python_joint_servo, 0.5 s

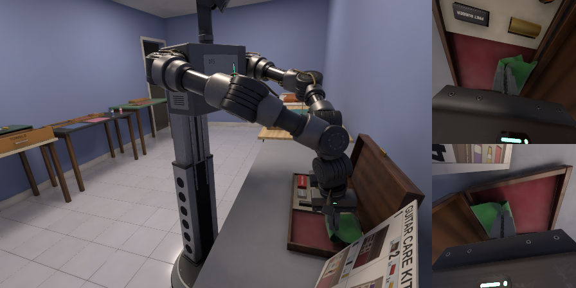R joints 79 6 -118 49 -49 14 28, 642 -113 80, 7 19 -98, -92 -38 -14, 3. L joints 77 -8 -114 52 -56 -5 84, 601 -16 81, 18 -8 -98, 92 38 14, 4. Torso joints 892. Base. Camera 776 -743 546, -65 69 -32, 74 67 -6
right.servo_j([1.374, 0.105, -2.068, 0.862, -0.852, 0.242, 0.488])
right.gripper.move(0.003)
left.servo_j([1.338, -0.133, -1.984, 0.907, -0.971, -0.079, 1.474])
left.gripper.move(0.004)
torso.move(0.892)
base.move(0.000, 0.000, 0.000)

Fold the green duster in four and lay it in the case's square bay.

right.servo_j([1.311, 0.105, -2.120, 0.865, -0.879, 0.277, 0.508])
right.gripper.move(0.001)
left.servo_j([1.239, -0.157, -1.977, 0.865, -0.948, -0.035, 1.466])
left.gripper.move(0.006)
torso.move(0.893)
